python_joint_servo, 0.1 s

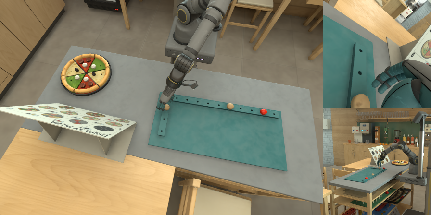R joints -57 39 -63 107 29 24 16, 548 -3 57, 0 0 -100, 86 -50 0, 43, tips 12 12 104, 18 67 105, 3 67 105. Torso joints 463. Base. Camera 880 64 763, -40 -11 -91, -24 97 -1
arm.servo_j([-0.987, 0.682, -1.099, 1.867, 0.513, 0.412, 0.273])
arm.gripper.move(0.043)
arm.move_thumb(0.012, 0.012, 0.104)
arm.move_index(0.018, 0.067, 0.105)
arm.move_middle(0.003, 0.067, 0.105)
torso.move(0.463)
base.move(0.000, 0.000, 0.000)

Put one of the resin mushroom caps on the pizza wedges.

arm.servo_j([-0.949, 0.699, -1.043, 1.883, 0.539, 0.354, 0.262])
arm.gripper.move(0.035)
arm.move_thumb(0.012, 0.015, 0.104)
arm.move_index(0.018, 0.062, 0.105)
arm.move_middle(0.003, 0.063, 0.105)
